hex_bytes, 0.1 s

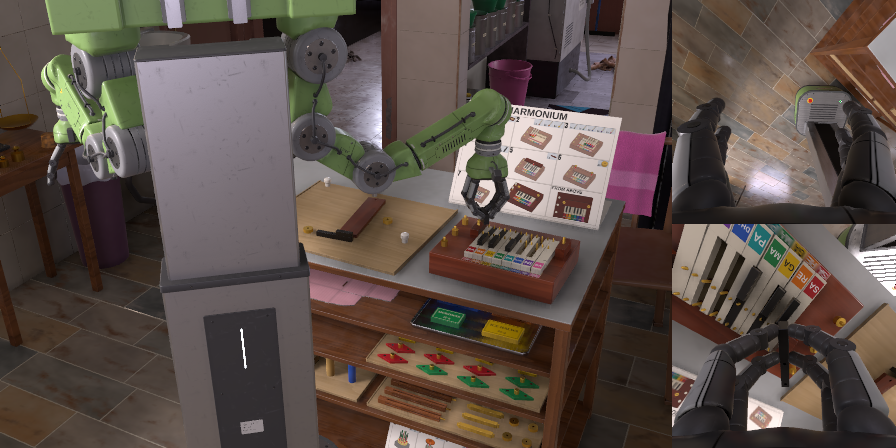R 326 792 1607, 0 100 -2, -99 -1 -12, 7, tips 19 -12 145, 18 11 145, -18 11 145, -18 -11 145. L -650 704 1703, 0 100 0, 99 0 16, 126, tips 18 74 147, 18 -74 147, -18 -74 147, -18 74 147. Base. Camera 1715, -2 45 89, 100 4 0

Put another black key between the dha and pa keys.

8BB6FB8357EB8079EBFFF800800800800800800800800800800800800800800800800800800000800800800800800800800800800800800800800800800
